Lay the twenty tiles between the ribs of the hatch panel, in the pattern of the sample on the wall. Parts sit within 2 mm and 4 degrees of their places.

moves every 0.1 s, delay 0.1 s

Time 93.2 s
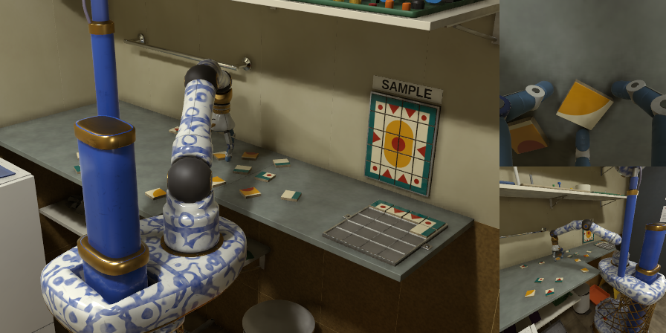C523 R477704763500600500454500589072t500456646i539522646m462522646e467621685

Rt500511500i490494500m510494500
Rt500511500i490494500m510494500
Rt500511500i500501500m499501500
Rt500501500i496499499m503499499
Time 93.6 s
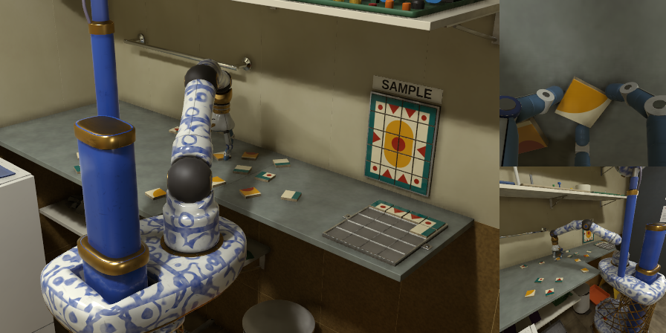C523 R477704763500600500454500589053t500469647i533518647m470517647e467621685

R501501500500500500500t500502498i491495497m508496497
R500501500t500502497i487493496m512493496
Ri488494497m511494497
Rt500504499i489496498m511496498
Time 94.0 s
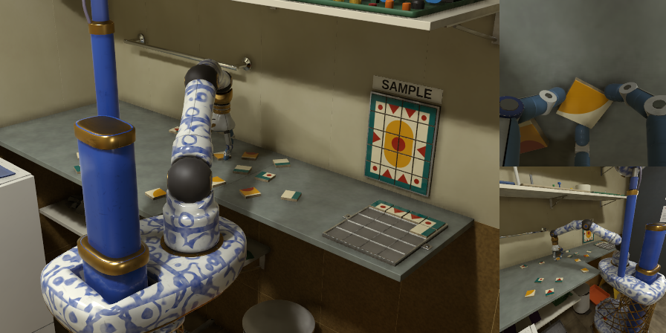C523 R477704763500600500454500589050t500470645i531517646m470515646e467621685

Ri490497498
Rm510497498
R500500500
R500495500
R501489499m511498497
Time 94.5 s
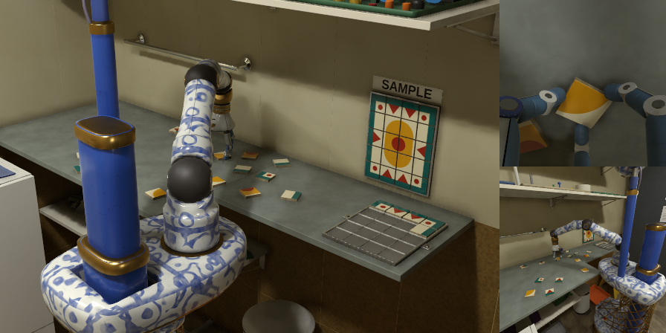C523 R477704763500600500454500589050t500470646i532517646m470516646e467621685

R505483495500501500500i489497498m511497497
R511479489500503500500
R521480480500506499500i489497497m511497497
R529483472500508499500t500503499
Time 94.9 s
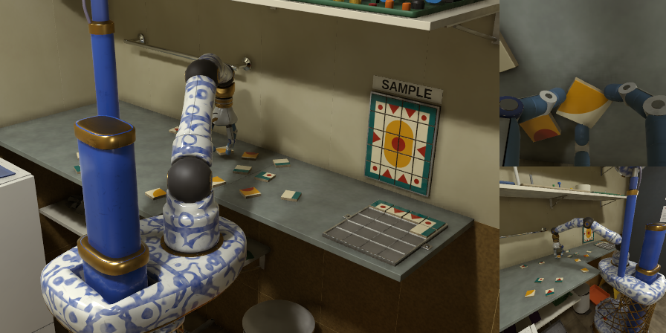C523 R481696759500600500458500591050t500470646i532517647m470516646e468614681

R538489463500510499500e507470476
R545494456500512499500
R548498453500513499500
R549499452500513499500m512497497
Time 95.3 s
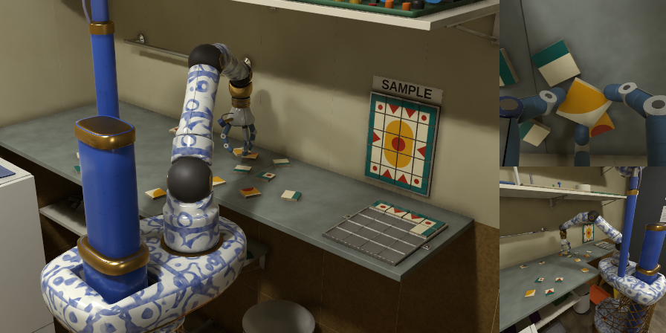C523 R499694742502600501473499596050t500470646i532517646m470516646e472602670

R548499453499513498500i488498497
R548499453499513498500
R548499453500513499500
R549499452500513499500i489497497m511498497
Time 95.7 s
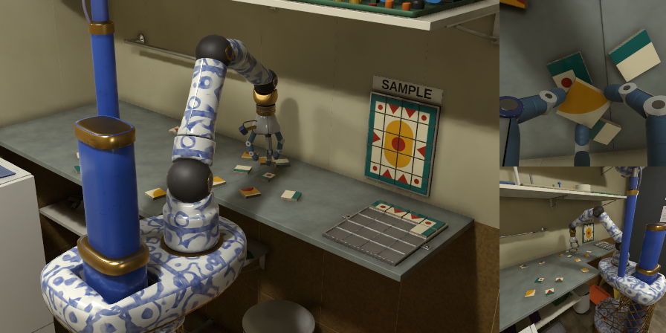C523 R519694722503600501491499600050t500470646i531518646m470516646e478595660

R548499452500513499500
R548500453500513498500e512494486
R548499453500513498500e512496488
R548499453500514499500t500502499m512498496
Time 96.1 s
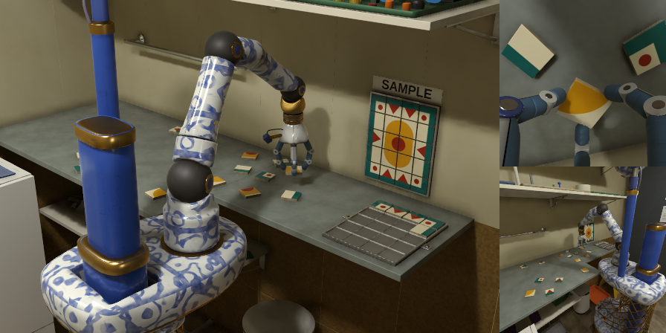C523 R539694703505600502510498599050t500470646i531518646m470516646e484592653

R548499453500514499500
R548500453500513498500
R547500453501513498500m511498497
R548500453501513498500
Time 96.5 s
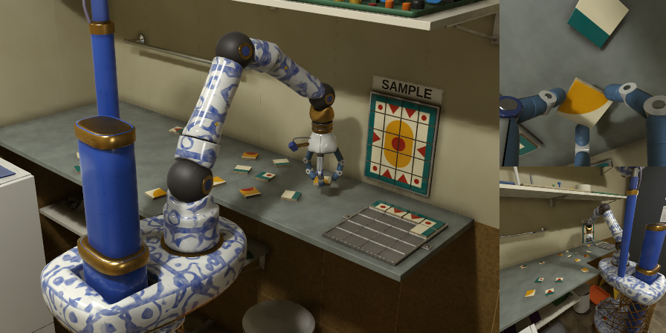C523 R559694683507600502529496596050t500470645i532517646m470516646e492592649

R549500452501513499500
R548500453501513499500i488498497
R548500453501513498500t500502500e526511494
R548499453501513498500
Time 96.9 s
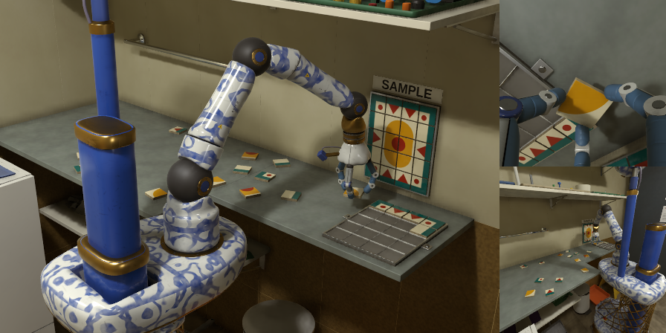C523 R580694664509600502547494588050t500470645i531518646m470516646e504596645

R548500453501513498500
R546501454501513498500
R540502460501511498500
R532502468501509499500
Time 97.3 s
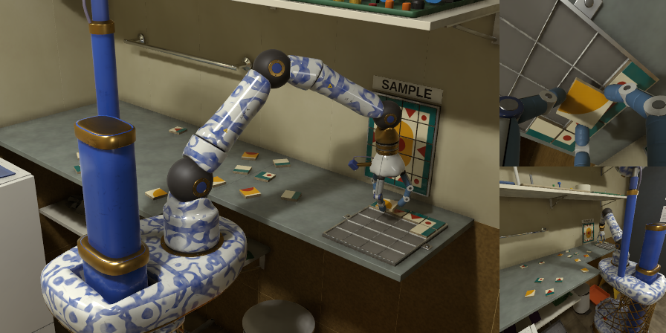C523 R599694645510599501561493579050t500470646i531518646m470516646e516603641

R523502479501506499500m512499497
R514501487500504499500
R507500494
R502500498500501499500
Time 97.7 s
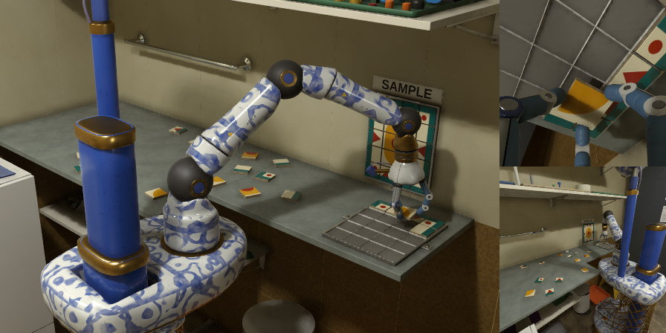C523 R606695639511599501566492574050t500470646i532518646m471517646e522607638

R500500500
hold
hold
hold
R500506499
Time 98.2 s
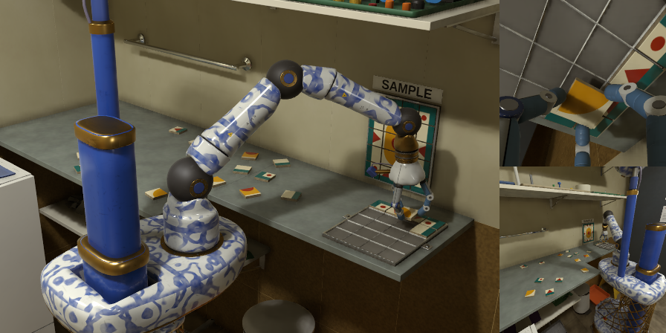C523 R606695639511599501567491574050t500470646i532518646m471517646e522606638

R499512498501500501500t500501499
R499514498
R499513499i488498497
R499510500t500501500
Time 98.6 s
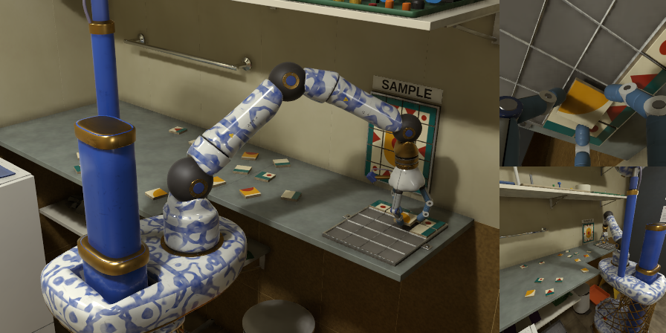C523 R605700638510599502567491574051t500470645i532518646m471517646e523608638

R500506500
R498502500
R497501499i491499498m509499498
R497500500t500501500i497500500m503499500
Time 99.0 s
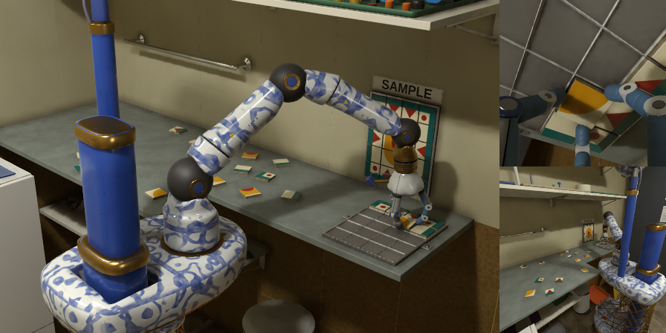C523 R605702638511599502567491574051t500470646i532518646m470517646e523608638

Rt500499500i501500500m499500500
Rt500498500i501501500m499500500
Rt500497500i502501500m499501500
Rt500497500i502502500m499501500
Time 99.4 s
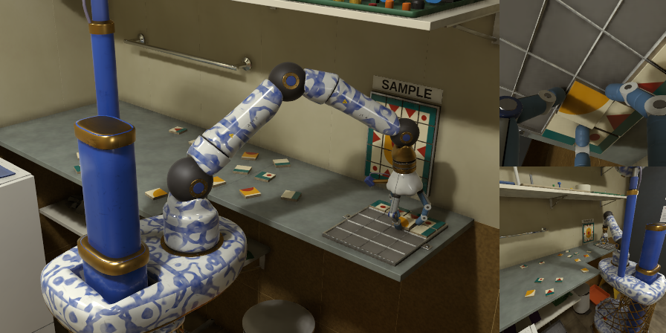C523 R604702638511599502567491574055t500468646i533518647m469518646e523608638

Rt500493500i504502500m496502500
Ri502502500m495503500
Rt500494501i500501500m495503500
Rm496503500
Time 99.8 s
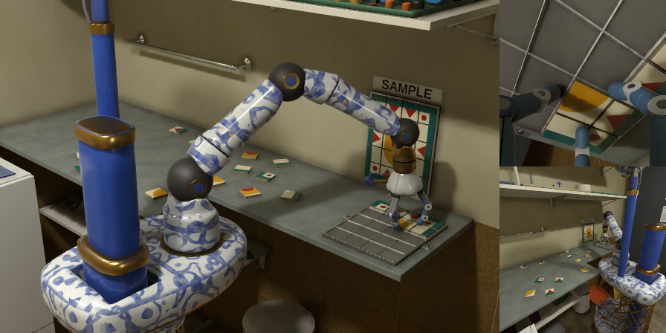C523 R604702638511599502567491574064t500462646i536520647m464520646e523608638

Rm500501501
Rm501500500
Rm502499500
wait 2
R500496499t500498500i501500500m499500500
R499492500
